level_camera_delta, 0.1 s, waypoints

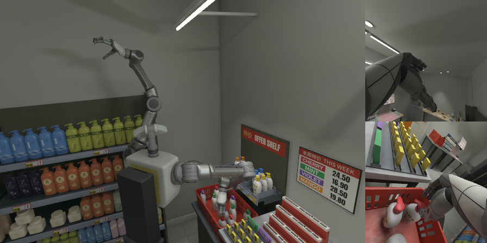R 237 1037 1198, -3 100 -8, -38 -9 -92, 35, tips 14 25 134, 26 76 135, 7 77 135, -11 44 71. L -511 -187 1268, -98 17 -11, 6 77 64, 104, tips 9 10 133, 25 -112 135, 6 -113 135, -11 -113 131. Base. Camera 1855, -2 25 97, 100 7 0

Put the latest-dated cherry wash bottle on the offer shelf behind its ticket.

R497513499501499500499t500500500i500502499r500500500 L500500499499500500500 B500500501
